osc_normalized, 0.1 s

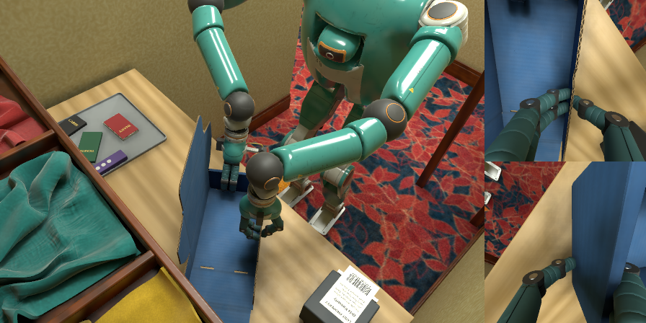R 581 2 776, 22 8 -97, 78 58 23, 3, tips 0 8 141, 12 29 145, -12 28 145. L 672 178 825, 1 0 -100, -62 79 0, 0, tips 0 15 143, 12 2 144, -12 0 144. Base. Camera 1060 456 1669, -48 -41 -77, -67 74 2

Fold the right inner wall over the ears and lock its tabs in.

[0.006, 0.001, 0.026, 0.000, 0.000, 0.000, 1.00, 0.000, -0.055, 0.031, 0.000, 0.044, 0.007, 0.000, 0.044, 0.007, 0.001, -0.006, 0.006, 0.000, 0.000, 0.000, 1.00, 0.000, 0.075, 0.025, 0.000, -0.050, 0.025, 0.000, -0.050, 0.025, 0.000, 0.000, 0.000]
